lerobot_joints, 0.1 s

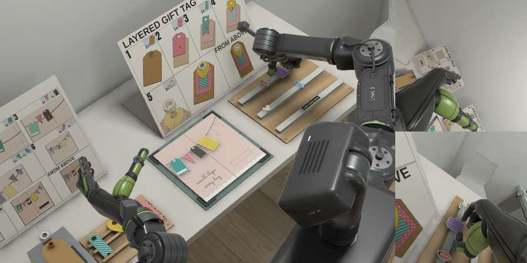R joints 99 70 -113 76 -120 85 -65, 462 -620 35, 10 -2 -99, -22 -97 -1, 14, tips 17 26 106, 17 68 108, 6 43 74, -10 40 66, -21 39 60. L joints 75 43 -19 138 56 -91 149, 417 129 456, 52 -86 5, -83 -48 27, 96, tips 15 12 123, 21 -106 124, 4 -106 125, -13 -107 122, -28 -104 102. Torso joints 331. Base. Camera -157 639 1389, 39 -52 -76, -84 -55 -5
{"right_j1.pos": 99.0, "right_j2.pos": 70.3, "right_j3.pos": -112.9, "right_j4.pos": 75.8, "right_j5.pos": -120.1, "right_j6.pos": 84.8, "right_j7.pos": -64.9, "right_grip.pos": 15, "right_thumb_x.pos": 16.9, "right_thumb_y.pos": 26.4, "right_thumb_z.pos": 106.3, "right_index_x.pos": 17.1, "right_index_y.pos": 67.5, "right_index_z.pos": 108.0, "right_middle_x.pos": 6.3, "right_middle_y.pos": 43.3, "right_middle_z.pos": 73.8, "right_ring_x.pos": -9.7, "right_ring_y.pos": 40.2, "right_ring_z.pos": 66.1, "right_little_x.pos": -21.5, "right_little_y.pos": 39.1, "right_little_z.pos": 59.6, "left_j1.pos": 75.1, "left_j2.pos": 43.1, "left_j3.pos": -18.6, "left_j4.pos": 137.8, "left_j5.pos": 55.6, "left_j6.pos": -91.5, "left_j7.pos": 148.6, "left_grip.pos": 100, "left_thumb_x.pos": 15.1, "left_thumb_y.pos": 12.0, "left_thumb_z.pos": 123.1, "left_index_x.pos": 21.1, "left_index_y.pos": -105.6, "left_index_z.pos": 124.2, "left_middle_x.pos": 3.9, "left_middle_y.pos": -106.2, "left_middle_z.pos": 125.3, "left_ring_x.pos": -12.6, "left_ring_y.pos": -106.9, "left_ring_z.pos": 121.5, "left_little_x.pos": -28.1, "left_little_y.pos": -104.4, "left_little_z.pos": 102.2, "t1.pos": 330.6, "forward.pos": 0.0, "left.pos": 0.0, "turn_left.pos": 0.0}

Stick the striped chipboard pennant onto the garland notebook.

{"right_j1.pos": 97.2, "right_j2.pos": 69.4, "right_j3.pos": -112.7, "right_j4.pos": 66.8, "right_j5.pos": -119.4, "right_j6.pos": 81.4, "right_j7.pos": -71.0, "right_grip.pos": 15, "right_thumb_x.pos": 16.8, "right_thumb_y.pos": 26.2, "right_thumb_z.pos": 106.1, "right_index_x.pos": 16.9, "right_index_y.pos": 67.6, "right_index_z.pos": 108.0, "right_middle_x.pos": 6.3, "right_middle_y.pos": 43.3, "right_middle_z.pos": 73.9, "right_ring_x.pos": -9.8, "right_ring_y.pos": 40.2, "right_ring_z.pos": 65.7, "right_little_x.pos": -21.4, "right_little_y.pos": 39.1, "right_little_z.pos": 59.5, "left_j1.pos": 75.1, "left_j2.pos": 43.2, "left_j3.pos": -18.5, "left_j4.pos": 137.9, "left_j5.pos": 55.6, "left_j6.pos": -91.5, "left_j7.pos": 148.7, "left_grip.pos": 100, "left_thumb_x.pos": 15.0, "left_thumb_y.pos": 12.0, "left_thumb_z.pos": 123.1, "left_index_x.pos": 21.1, "left_index_y.pos": -105.6, "left_index_z.pos": 124.2, "left_middle_x.pos": 3.9, "left_middle_y.pos": -106.2, "left_middle_z.pos": 125.3, "left_ring_x.pos": -12.6, "left_ring_y.pos": -106.9, "left_ring_z.pos": 121.5, "left_little_x.pos": -28.1, "left_little_y.pos": -104.4, "left_little_z.pos": 102.2, "t1.pos": 330.6, "forward.pos": 0.0, "left.pos": 0.0, "turn_left.pos": 0.0}
